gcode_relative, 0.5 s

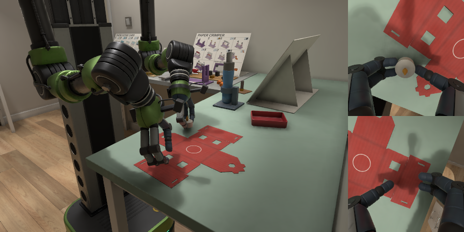R 527 -135 34, 30 9 -95, 48 -87 7, 47, tips 0 -32 132, 12 32 134, -12 32 134. L 424 61 17, 14 9 -99, 49 -87 -1, 29, tips 0 23 129, 12 -23 130, -12 -23 130. Base. Camera 867 -448 322, -65 66 -37, 72 69 -3

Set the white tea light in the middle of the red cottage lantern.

T1 G91 G1 X0.0 Y0.0 Z0.0 A0.0 B0.0 C0.0 S40.4
T1 M100 (thumb) 0.0 1.1 0.3
T1 M100 (index) 0.0 -2.8 -0.5
T1 M100 (middle) 0.0 -2.8 -0.5
T2 G91 G1 X23.3 Y-20.4 Z7.8 A0.0 B0.0 C-1.0 S14.4
